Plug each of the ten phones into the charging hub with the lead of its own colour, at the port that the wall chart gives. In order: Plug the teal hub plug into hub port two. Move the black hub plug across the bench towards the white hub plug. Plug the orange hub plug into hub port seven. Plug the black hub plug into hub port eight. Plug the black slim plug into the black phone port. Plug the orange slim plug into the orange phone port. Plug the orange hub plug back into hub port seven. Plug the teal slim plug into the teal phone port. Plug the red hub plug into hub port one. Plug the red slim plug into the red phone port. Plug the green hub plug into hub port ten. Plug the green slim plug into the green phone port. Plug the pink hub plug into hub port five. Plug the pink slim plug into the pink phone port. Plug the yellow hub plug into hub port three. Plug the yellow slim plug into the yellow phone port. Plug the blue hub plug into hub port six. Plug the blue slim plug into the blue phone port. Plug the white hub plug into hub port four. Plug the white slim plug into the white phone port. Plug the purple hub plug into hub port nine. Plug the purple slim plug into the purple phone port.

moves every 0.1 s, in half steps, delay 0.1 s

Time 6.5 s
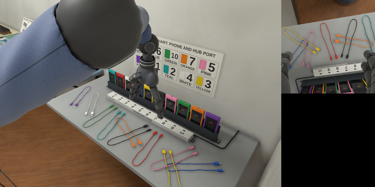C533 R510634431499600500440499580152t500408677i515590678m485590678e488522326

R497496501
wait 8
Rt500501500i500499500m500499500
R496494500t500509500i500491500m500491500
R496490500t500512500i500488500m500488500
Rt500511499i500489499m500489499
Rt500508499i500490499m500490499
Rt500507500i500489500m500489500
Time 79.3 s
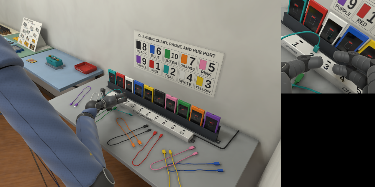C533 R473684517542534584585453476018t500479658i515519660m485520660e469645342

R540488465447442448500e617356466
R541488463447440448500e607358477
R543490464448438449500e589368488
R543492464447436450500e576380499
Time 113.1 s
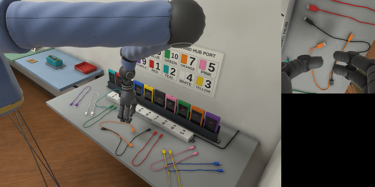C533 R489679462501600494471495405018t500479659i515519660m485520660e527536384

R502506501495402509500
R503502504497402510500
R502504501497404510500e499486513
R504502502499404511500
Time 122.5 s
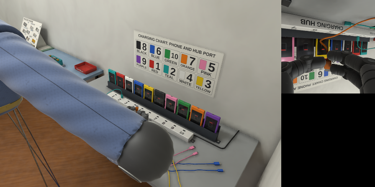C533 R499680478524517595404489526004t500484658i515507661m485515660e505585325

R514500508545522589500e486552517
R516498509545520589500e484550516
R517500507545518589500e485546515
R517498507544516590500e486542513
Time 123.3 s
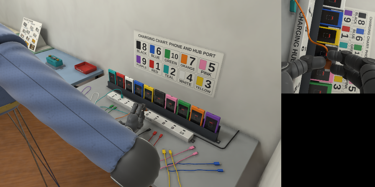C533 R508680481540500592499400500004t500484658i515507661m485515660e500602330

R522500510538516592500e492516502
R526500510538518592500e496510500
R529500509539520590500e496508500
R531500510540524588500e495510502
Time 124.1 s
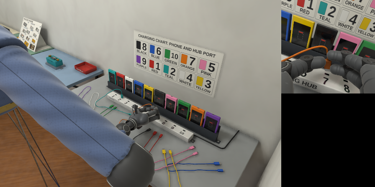C533 R522682485560512579580481443004t500484658i515507661m485515660e497608332

R532512517516514525500
R520510513506506510500
R510504508
hold
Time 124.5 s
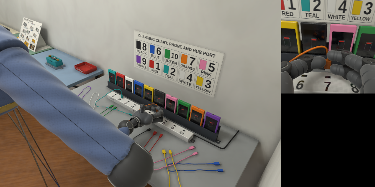C533 R529685489564515575576500435004t500484658i515507661m485515660e496612336

hold
hold
hold
R497500501498498499500
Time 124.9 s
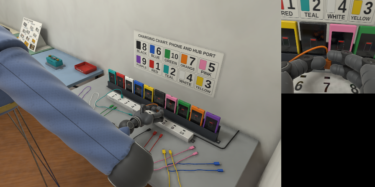C533 R529685489564515575576500435004t500484658i515507661m485515660e497612336

R496504498497494501500
R497506496498490504500
R498508495498490504500
R496510495499492502500
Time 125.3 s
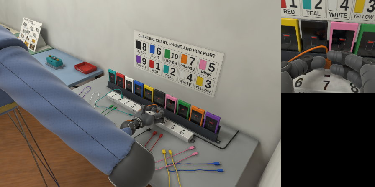C533 R529687488560517578579500439004t500484658i515507661m485515660e497610335

R496508498499494502500
R498508499
R498506499498498499500
R497506501
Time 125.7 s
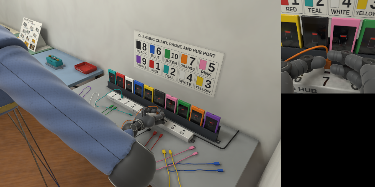C533 R529689488557518580581501442004t500484658i515507661m485515660e498608334

hold
R499500502
R499500502
R498502504
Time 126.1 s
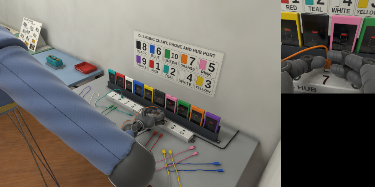C533 R529690488557518580581500442004t500484658i515507661m485515660e497609334

R498500504
R499500502
R499500502
R499502502
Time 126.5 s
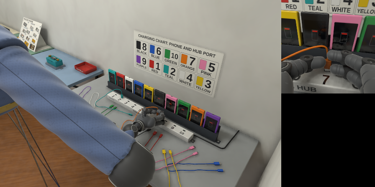C533 R529691488557518580581500442004t500484658i515507661m485515660e497609334

R497496501
R499496502
R499496502
hold
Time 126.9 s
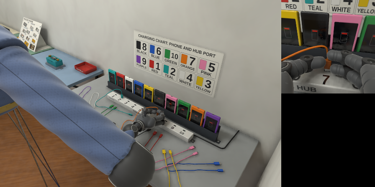C533 R529691489557518580581500442004t500484658i515507661m485515660e497610334

hold
hold
R499498502t500514493i500488493m500488494
R499504502t500520487i500483488m500482490
R497512501t500522486i500481487m500481489
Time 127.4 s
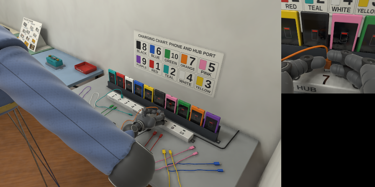C533 R529691489557518580581500442004t500484658i515507661m485515660e497610334

R497518501t500522485m500480489
R497520501
R499516502496500500500t500523485i500481487
R498516504491500500500
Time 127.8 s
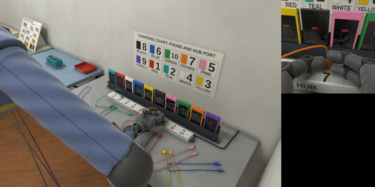C533 R529693489557517580581500442004t500484659i515506661m485515661e496611335

R497516505488500498500
R494516506486500497500
R495518502489498496500
R494518499
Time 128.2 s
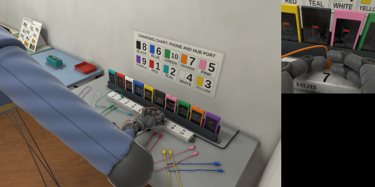C533 R529693489557522579581496442004t500485659i515507661m485515661e497610335

R495518497496500500500
hold
hold
R496508500t500522485
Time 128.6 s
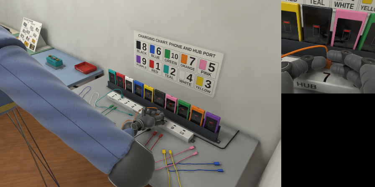C533 R529693489557523579581495442004t500485659i515507661m485515661e498609335

R496500500t500516489i500488490m500485491
R496498500t500504496i500502496m500496496
Rt500495500i500512499m500503499
Rt500494500i500513499m500504499
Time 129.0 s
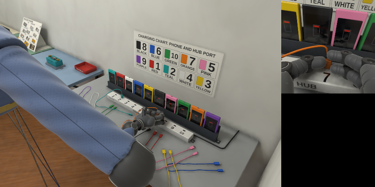C533 R529693489557524578582494442004t500485659i515507661m485516661e498609334

Rt500493501i500512500m500505500
Rt500497500i500505500m500503500
hold
hold
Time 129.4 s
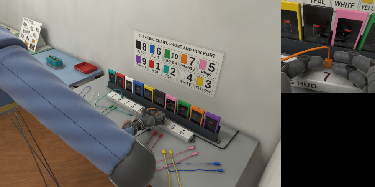C533 R529693489557524578582494442019t500478658i515521660m485520660e498609334

Ri500499500
R495496497
R487490486
R473484474
R445470456499498497500e495478463
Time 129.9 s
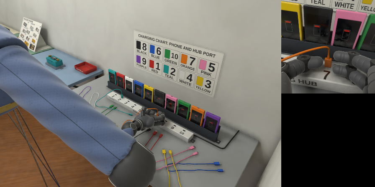C533 R528692487557524578581494442019t500479658i515520660m485520660e497608333

R422460448491494491500e493470455
R418460457470484472500e501458457
R426468477446472452500e510450469
R440476492434462441500e517444477
